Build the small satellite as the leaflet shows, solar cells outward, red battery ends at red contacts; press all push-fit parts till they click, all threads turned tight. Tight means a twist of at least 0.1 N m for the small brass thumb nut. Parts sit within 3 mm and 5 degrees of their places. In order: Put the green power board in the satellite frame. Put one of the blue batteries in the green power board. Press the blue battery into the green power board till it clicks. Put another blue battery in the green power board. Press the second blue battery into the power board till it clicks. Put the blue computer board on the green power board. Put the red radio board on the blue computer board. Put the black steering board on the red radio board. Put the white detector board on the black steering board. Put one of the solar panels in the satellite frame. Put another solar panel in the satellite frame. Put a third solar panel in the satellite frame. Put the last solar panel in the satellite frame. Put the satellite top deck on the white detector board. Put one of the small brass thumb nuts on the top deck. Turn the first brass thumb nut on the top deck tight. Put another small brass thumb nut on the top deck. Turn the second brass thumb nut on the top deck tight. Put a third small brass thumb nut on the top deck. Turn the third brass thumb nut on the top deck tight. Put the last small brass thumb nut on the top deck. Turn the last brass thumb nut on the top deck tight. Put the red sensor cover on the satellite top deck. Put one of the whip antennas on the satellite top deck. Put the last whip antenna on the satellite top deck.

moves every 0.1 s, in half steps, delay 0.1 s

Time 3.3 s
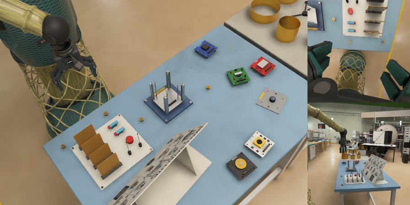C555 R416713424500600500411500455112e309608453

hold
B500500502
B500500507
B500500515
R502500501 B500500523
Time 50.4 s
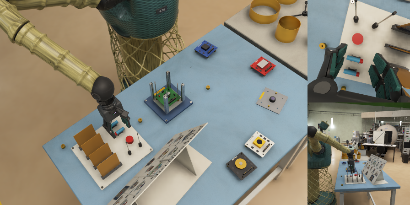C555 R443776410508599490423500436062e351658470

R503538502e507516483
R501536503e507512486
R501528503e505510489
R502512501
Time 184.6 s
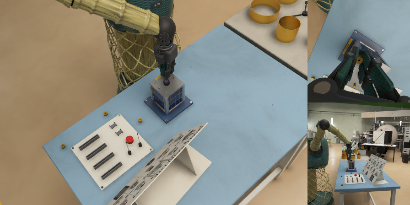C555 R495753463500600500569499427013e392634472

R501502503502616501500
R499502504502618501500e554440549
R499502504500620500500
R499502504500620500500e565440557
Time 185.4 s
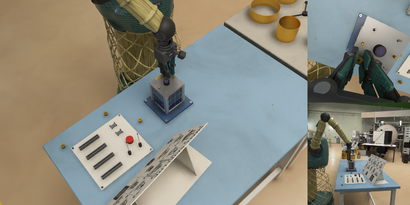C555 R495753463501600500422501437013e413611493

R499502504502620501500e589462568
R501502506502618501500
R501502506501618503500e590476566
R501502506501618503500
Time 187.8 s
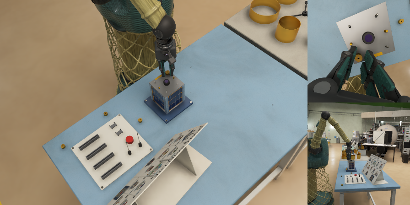C555 R495751463500600500403500474021e423605503

R503498502500382500500
R500500500500384500500e420554429
R498502499500384500500
R500500500500384500500e430562435
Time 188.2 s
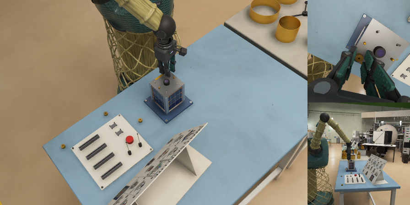C555 R495751463500600500459500409021e406616488

R501500503499382502500
R501500503499382502500e446564444
R502500501500384500500
R500500500500386500500
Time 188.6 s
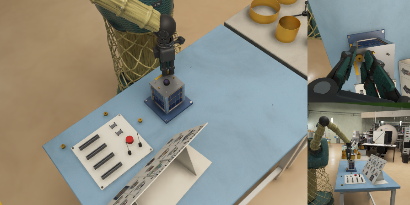C555 R495751464500600500534500406021e396626478

R500500500500388500500e463558458
R503500502500388500500
R502502501500388500500
R499502502500390500500e474550470
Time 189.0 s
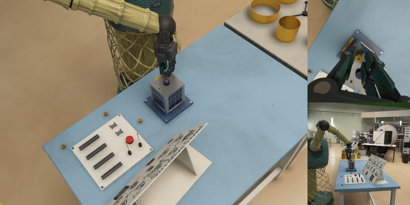C555 R495751464500600500596500474021e387641468

R501500503500392500500
R502500501500392500500e481546475
R502500501500392500500
R500504500500414500500
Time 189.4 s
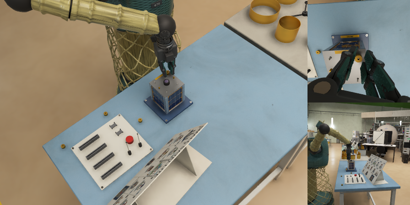C555 R495751464500600500590500543021e383648463

R500512500500456500500
R501514503500488500479
R502508501
Re499506497
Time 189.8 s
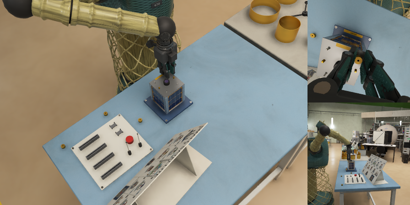C555 R495753464500600500573500568015e382653461

hold
R501500503500520500500
R501500503500562500500
R501500503500596500500e513468516
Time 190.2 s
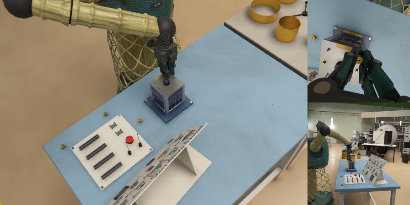C555 R495753463500600500581500559013e383653461

R501500503502608501500
R501500503503608499500
R501500503500608500500e520456524
R501500503500608500500
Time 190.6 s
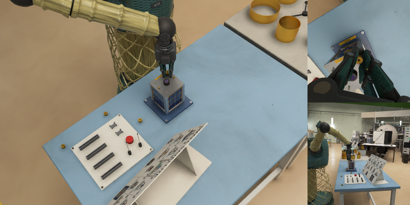C555 R495753463501600500599500485013e386645465

R501500503500610500500
R501500503502612501500e532448534
R501500503502616501500
R499500502502618501500e541444543
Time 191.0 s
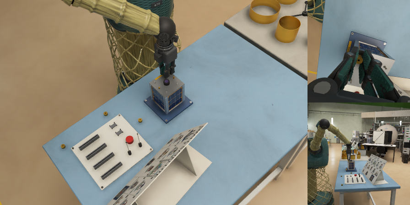C555 R495753463501600500546500411013e394631474

R501500503500618500500
R501500503500618500500e556440553
R501500503502620501500
R499500502502620501500e570440560
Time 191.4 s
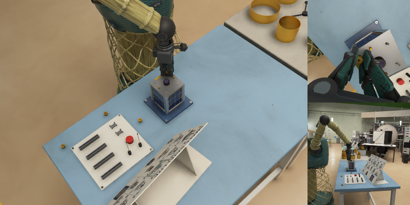C555 R495753463501600500461501408013e405619485

R501500503501618503500
R499500502501618503500e580448567
R499500502501618503500
R499500502500618500500
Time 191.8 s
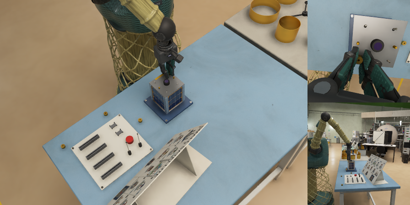C555 R495753463501600501404501472013e421608499

R499500502499620502500e590464571
R499500502501620503500
R499500502501618503500
R499500502501618503500
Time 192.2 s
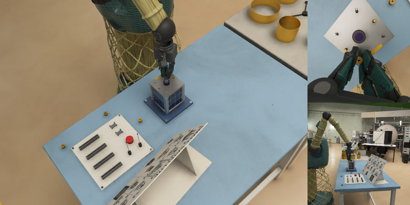C555 R495753463501600500412501548013e434602509

R499500502501618503500e591490565
R499500502501616503500
R499500502499584502500
R499500502499536502500
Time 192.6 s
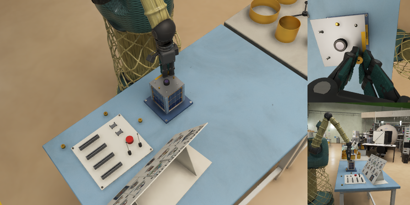C555 R495753463501600500477500597013e452600523

hold
hold
R499492502500500500510
R499486502500492500508
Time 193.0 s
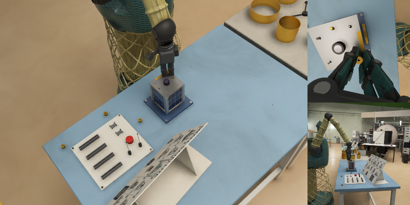C555 R495753463501600500485500599013e456600526

R499486502499450502500e459494482
R502496501499406502500e429500452
R501500498502386501500
R499500497502382501500
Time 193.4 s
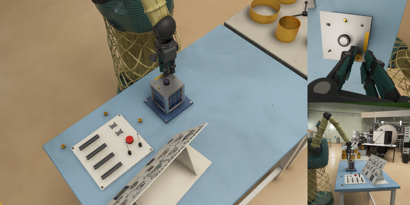C555 R495752464500600500442500582021e448599522

R500498500500382500500
R501500503500384500500e411524432
R502500501500384500500
R500502500500382500500
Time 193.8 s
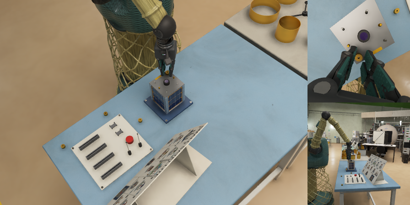C555 R495751464500600500400500507021e430603508

R500500500500382500500e414542427
R501500503500384500500
R500500500500384500500e421556431
R502500501500384500500
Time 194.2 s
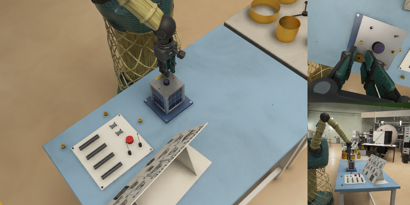C555 R495751464500600500431500427021e412612493

R502500501500384500500
R502500501500382500500e441564441
R502500501500382500500
R500500500500384500500e452562450
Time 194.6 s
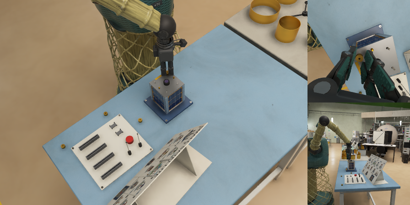C555 R495751463500600500524500403021e395628477

R499500502500386500500
R501500503500388500500e465556462
R502500501500390500500
R502502501500392500500e475550469
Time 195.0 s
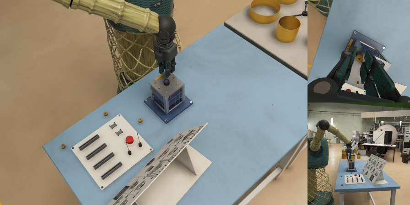C555 R495751464500600500588500453021e387640468

R502500501500392500500
R502500501500392500500e481544475
R502500501500392500500
R501502503500394500500e483542479
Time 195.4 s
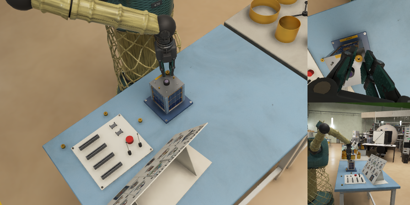C555 R495751464500600500595500532021e383649463

R500504500500410500500
R500512500500450500500
R502514501500486500479
hold
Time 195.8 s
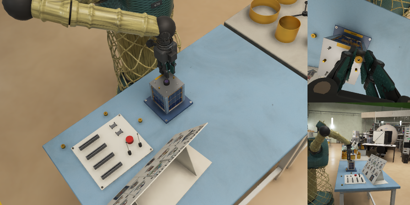C555 R495753464500600500573500568021e382654460

hold
hold
R501498503500516500500
R501498503500558500500e504484508
